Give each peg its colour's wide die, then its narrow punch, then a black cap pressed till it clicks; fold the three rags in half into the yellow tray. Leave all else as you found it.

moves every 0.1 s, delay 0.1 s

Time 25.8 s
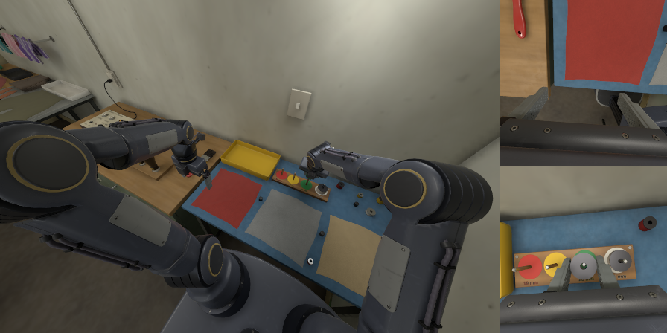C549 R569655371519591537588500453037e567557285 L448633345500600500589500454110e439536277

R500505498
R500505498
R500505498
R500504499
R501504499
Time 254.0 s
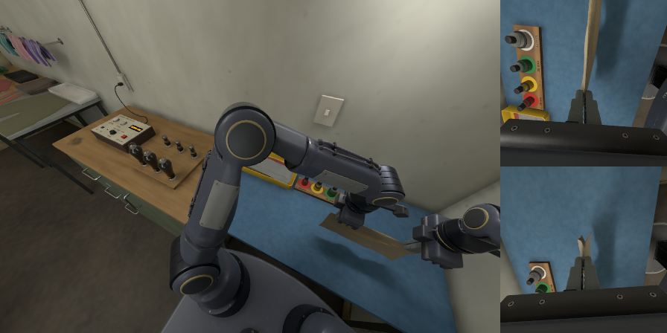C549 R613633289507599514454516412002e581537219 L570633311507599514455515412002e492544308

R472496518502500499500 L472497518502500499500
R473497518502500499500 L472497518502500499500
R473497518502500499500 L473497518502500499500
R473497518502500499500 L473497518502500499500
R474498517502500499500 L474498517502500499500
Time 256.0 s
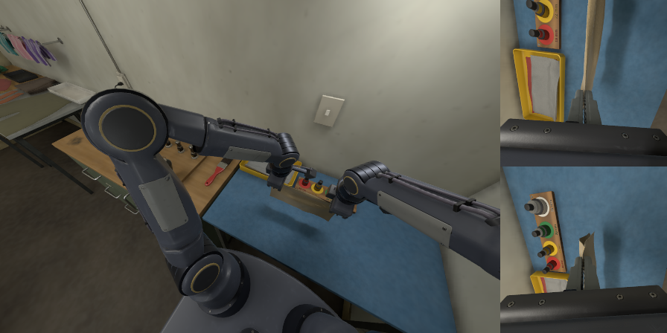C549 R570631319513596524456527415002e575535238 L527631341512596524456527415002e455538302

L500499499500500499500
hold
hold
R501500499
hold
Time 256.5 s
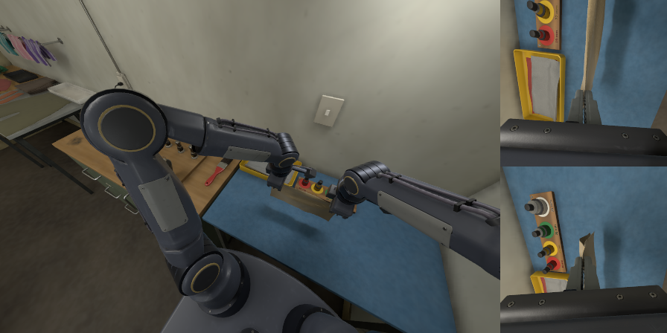C549 R570631319512596524456527415002e575535238 L527631341513596524456527414002e455538302

hold
hold
hold
hold
hold
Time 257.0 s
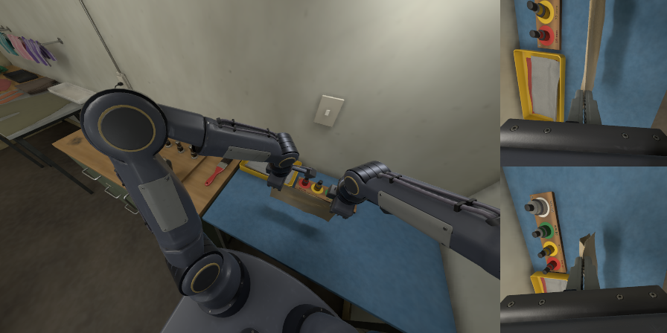C549 R570631319512596524456527415002e575535238 L527631341513596524456527414002e455538302

hold
hold
hold
hold
R494499502 L494499502
R488499505501500499500 L488499506501500500500
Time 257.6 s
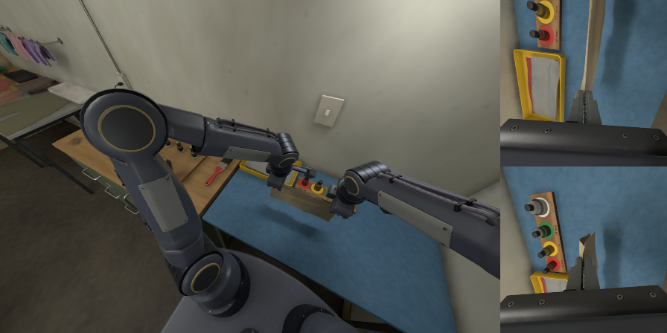C549 R570631319512596524456527415002e575535239 L527631341513596524456527415002e455538302

R484499508 L484499508
R484499509 L484499509501500500500
R484499510 L484498510
R485498510501500500500 L484498510501500499500
R484499511 L484499511
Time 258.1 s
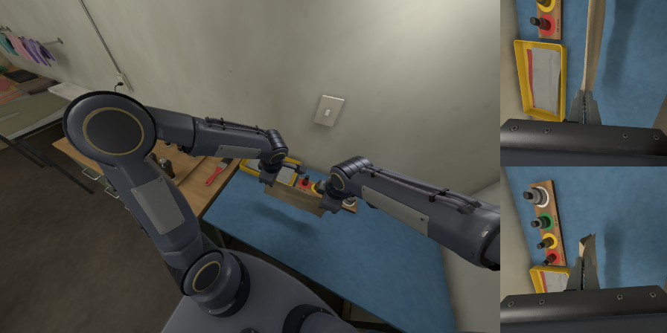C549 R562631324513596525456528415002e571535244 L519631346513596525456528415002e450537299

R484498512 L485499512501499500500
R484499513501500499500 L485499514501499500500
R485499514 L485499514502500500500
R485499514502499499500 L485498514
R485499515 L485498515
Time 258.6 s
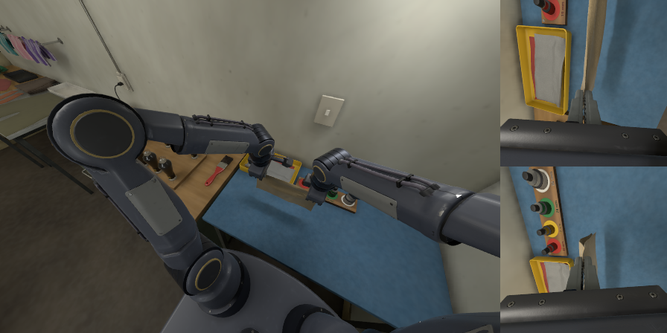C549 R555631330514595526456530415002e567536250 L512631353513595527456530415002e447537297

R486498516 L486499516501500499500
R487499516501500500500 L487499516
R488499516 L488499516502500499500
R488499516502500499500 L488499516
R489499517 L488499517
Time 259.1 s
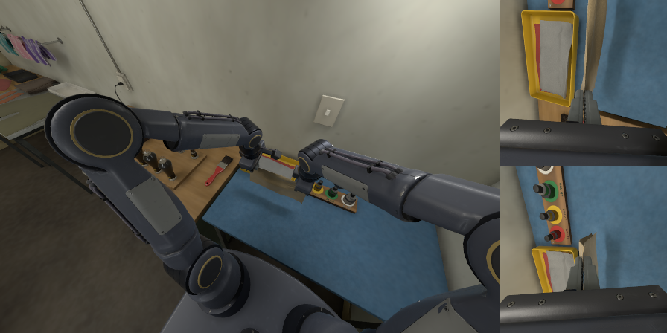C549 R548630339514595528457531415002e562538257 L505630361515595528456532416002e446538297

R489499517502500499500 L490499517502500500500
R491499519503500499500 L492499519503500499500
R493499520504500499500 L493498520504500498500
R494499523504500498500 L493498523504500498500
R495499525504500498500 L495499524504500498500
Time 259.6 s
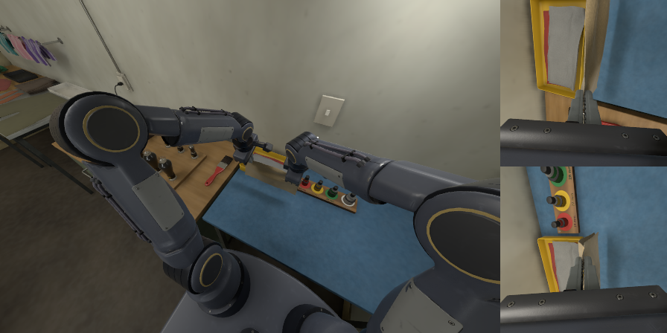C549 R542630350516593532457536417002e556542266 L499630373517593532457536417002e446539300

R496499526504500498500 L496500526504500498500
R498499527504500498500 L498499527504500498500
R500499527504500498500 L500498527504500498500
R502499526504500498500 L502498527504500498500
R504499525504500498500 L503499526504500498500
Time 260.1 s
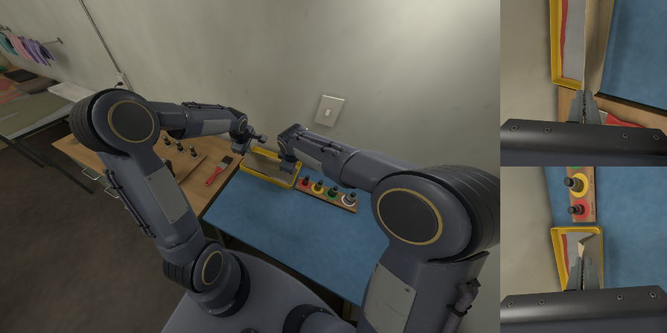C549 R541630365520590538459543419002e551547275 L498630387520590538458543420002e449541307

R505500524504500498500 L505499524504500498500
R507500523504500499500 L507499522504499498500
R509500522504500499500 L509500521504499498500
R510500521504500498500 L510500521504500499500
R510501521504500498500 L509501522504500499500
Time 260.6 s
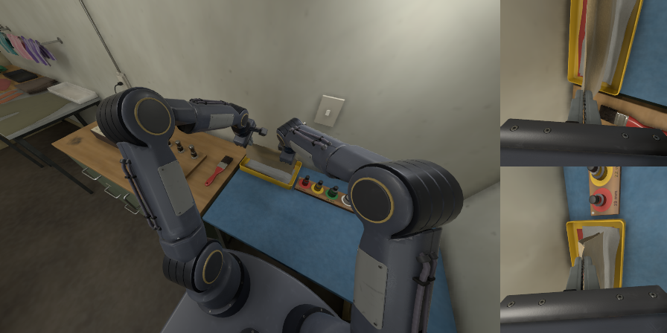C549 R544631378522587543460549422002e549553282 L501630400522587544461549422002e452544315

R509503521504500498500 L509502521504500498500
R509504521503500498500 L509503521504500498500
R509504520503499498500 L510504520503500498500
R510504519504500499500 L510504519503500499500
R510504517504500499500 L510504517503500499500
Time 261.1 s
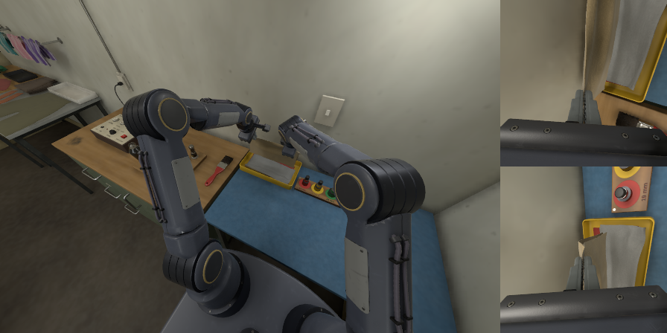C549 R548633389525584548462554425002e549559288 L505633412525584548462554425002e456549323

R509504516503500499500 L509504516503500498500
R509505515503500499500 L509505515503500498500
R508507514503500499500 L508507514503500499500
R508508513e504514511 L507509512503500499500
R507510511502500499500e504515511 L507509511
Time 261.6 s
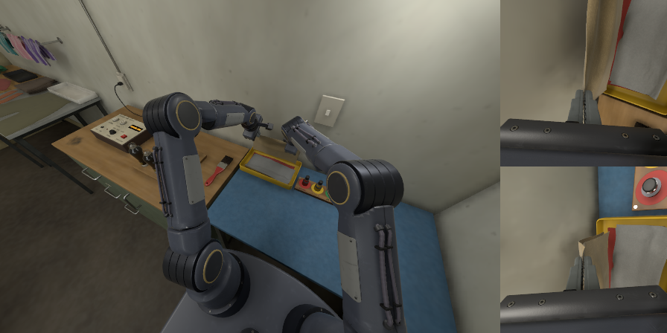C549 R553636398527581552463559428002e550566294 L510636421527581552463559428002e459554329

R507510510502500499500 L506509510502500499500
R505510509502500499500 L506509510
R505508508502500499500 L505508509502500499500
R505508507502500499500 L505508507
R504505504 L503504503
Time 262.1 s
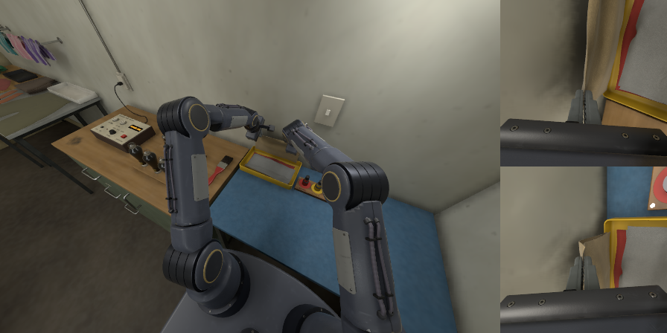C549 R555641404528579554464561430002e550571297 L513641426528579554464561429002e462558334

L501501500501500500500
hold
hold
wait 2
L501499498
L502498498
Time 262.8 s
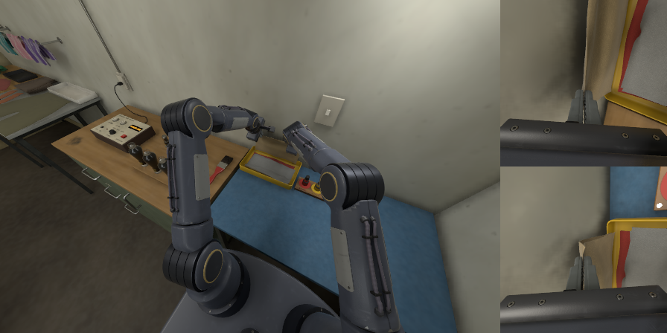C549 R556643405528579555464562430002e550572298 L513642427528579555464562430002e462559334

hold
hold
hold
hold
hold
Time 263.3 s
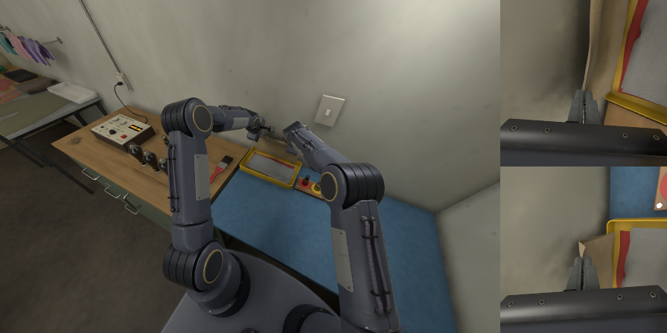C549 R556643405528579555464562430002e550572298 L513642427528579555464562430002e463559334

hold
hold
hold
hold
hold
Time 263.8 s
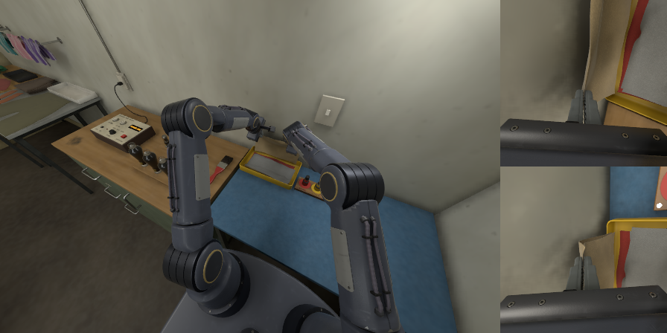C549 R556643405528579555464562430002e550572298 L513642427528579555464562430002e463559334

hold
hold
hold
hold
hold
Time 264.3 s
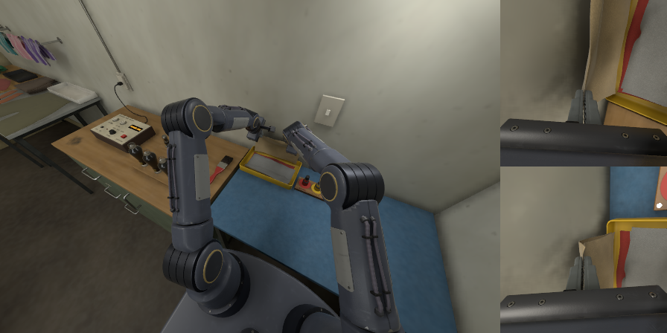C549 R556643405528579555464562430002e550572298 L513642427528579555464562430002e463559334

hold
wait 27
R500499497 L500500497500500500500
R497503492497500501500 L497504492497500501500
R495506485494500503500 L494507485494500503500
R493507481492500504500 L492507481492500504500
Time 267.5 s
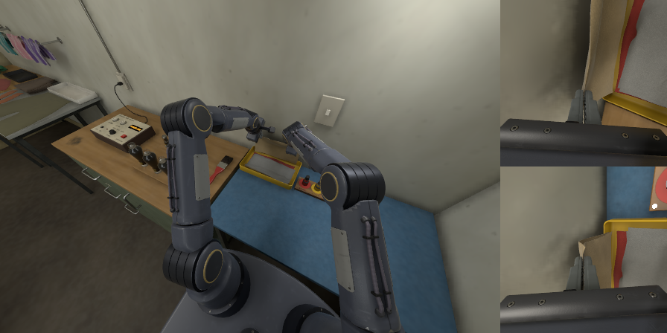C549 R555644403527581553464559428002e550572298 L513644425527580553463559428002e462559334

R491506480492500505500 L491506480492501504500
R490507479493500504500 L490507480493500504500
R491508480494500503500 L491509480494500504500
R492511482495500503500 L492510482495500503500
R493513483496500502500 L492512483496500502500
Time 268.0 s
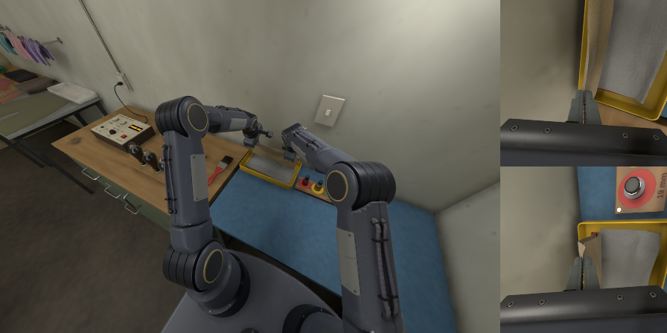C549 R550649393521589541460546421002e552569296 L507649415521589541459547421002e460557332

R493514484497500502500 L492514484496500502500
R493513485497500502500 L494514486497500502500
R496508491 L497509491
R499503496
L500499498
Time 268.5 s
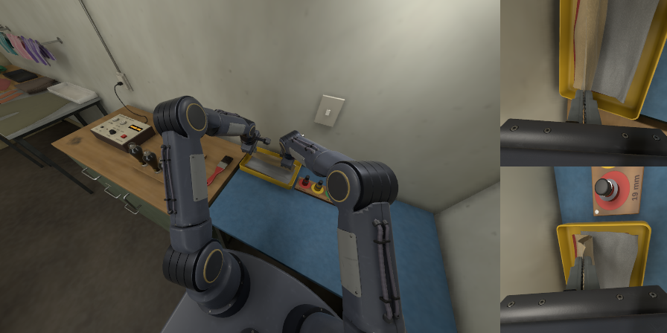C549 R548654388519591538459542419002e551568295 L505654410519591538459542419002e460556332

hold
hold
hold
R501498499
hold
hold
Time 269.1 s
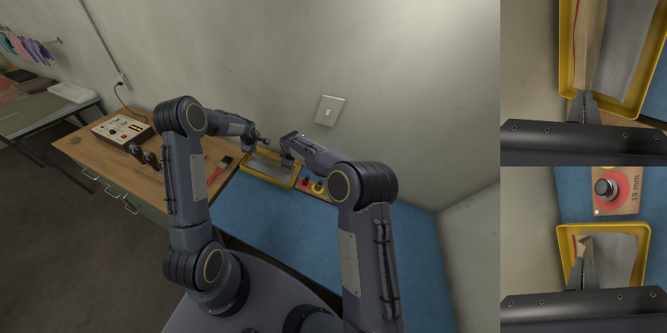C549 R548654388519591538459542419002e551568295 L505654410519591538459542419002e460556332

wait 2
R499502497 L499501497
R498504494 L498504494
R497506492499500500500 L497506493499500500500
R497507492 L497506492
R497509492 L497508492
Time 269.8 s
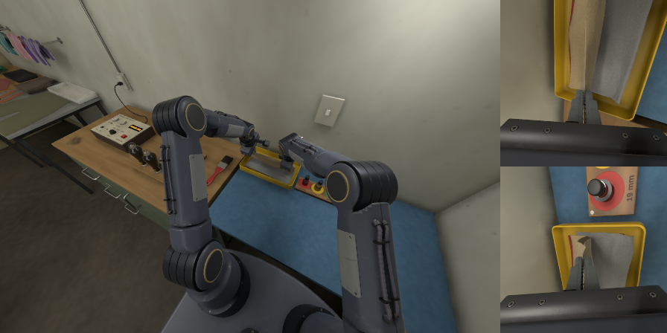C549 R547656386519591537459542419002e551568295 L504656408519591537459542419002e460556332

R497509491 L497508491500500501500
R496509490 L496509491499500501500
R496509491499500501500 L496509491
R496510491 L496510491
R497511491498501501500 L496510491499500501500
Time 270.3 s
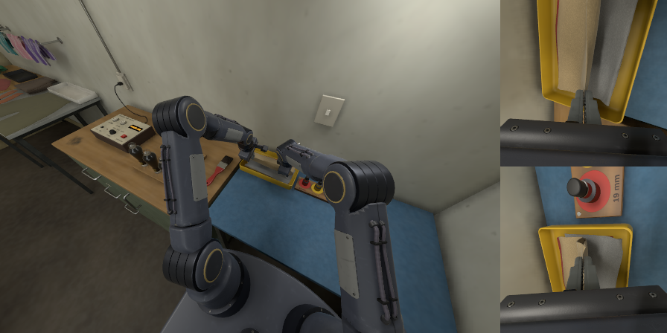C549 R545662381519591536458541419002e549567295 L502662404519591536458541419002e460556332

R496510491 L497509491
R497509492499500501500e502503503 L497509492499500501500
R497509492e502503503 L497509492
R498509492499500501500 L497509493499500501500
R497508493 L497508494
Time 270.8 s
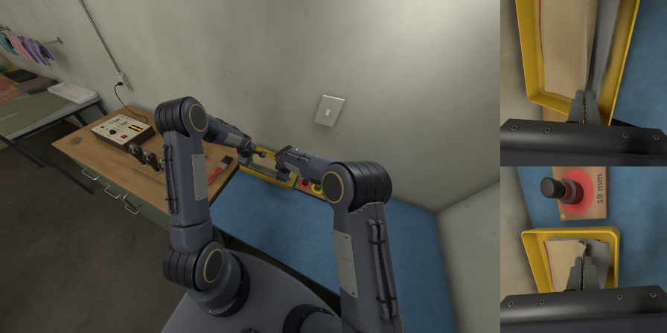C549 R543667378518592534457539418002e549568295 L500667400518592534458539418002e460557333

R498507494499500500500 L498506494499501500500
R499504496
L500500498
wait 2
R500499499500500500514 L500499499500499500514
hold
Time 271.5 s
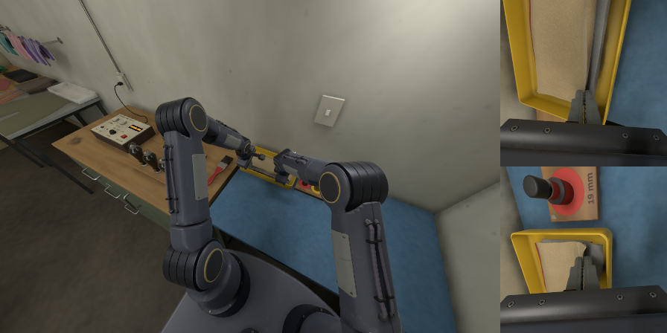C549 R542670377518593533457538418002e548569296 L499670399518593533457538418002e460558334

hold
hold
hold
hold
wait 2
R500490497500500501500 L500490497500501501500
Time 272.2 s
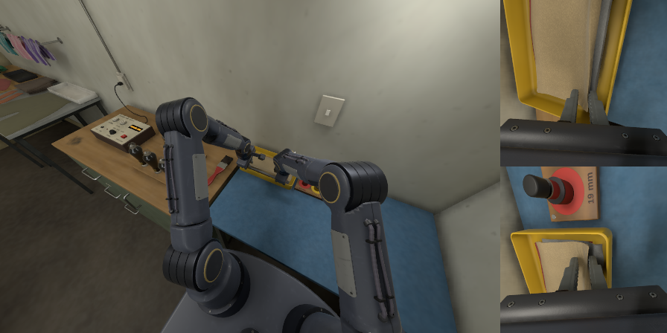C549 R542670377518593533457538418016e548569296 L499670399518593533458538417016e460558334

R499480495499500501500 L499481494499501501500
R498474492498500501500 L498474492499500501500
R497472490498500502500 L496473490498499502500
R496470487498500502500 L496470486497500502500
R496470483497500502540 L496469483497500502540
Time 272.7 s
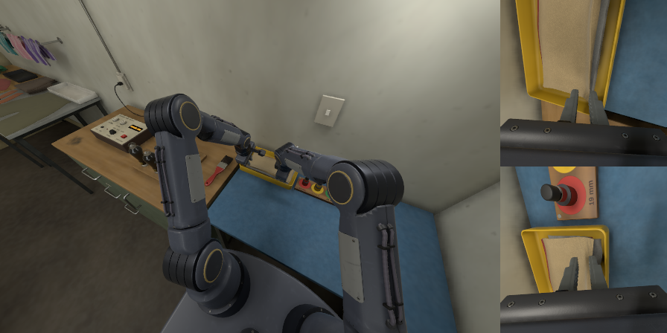C549 R541660374516594531457535417016e550563292 L498660396516594532457535417016e458553328

R494471480497500501540 L495470481497500501540
R493471479497500501540 L494471479497500501540
R492472477497500501540 L492472477497500502540
R492473475497500502540 L491473475498500502533
R490476474498500502530e507484482 L491476475498500501500
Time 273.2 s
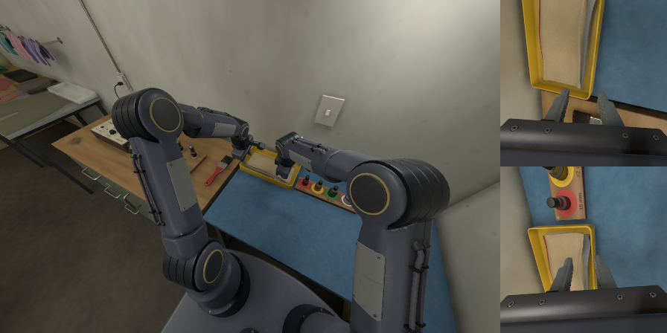C549 R538644363513596526456529415047e553552281 L494644386513596526456529415056e451544313

R489477474498500501500 L490477474498500501500
R490480474498500500500 L489480474498500501500
R490482475498500501500 L489482474498500501500
R491485476498500501500 L490485476498500501500
R492488480 L492488480498500501500
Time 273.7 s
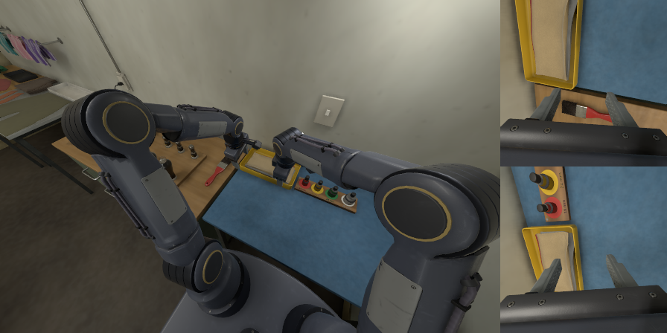C549 R532634352511597523456526414070e554545273 L489634374512597523455526414070e446540302

R495493487 L496493488
L499497495
hold
hold
hold
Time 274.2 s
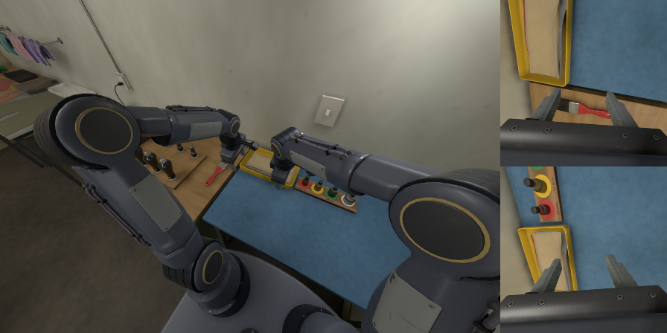C549 R530631347511597522455525414070e554543269 L487631369511597522455524414070e444538297

hold
hold
hold
hold
hold
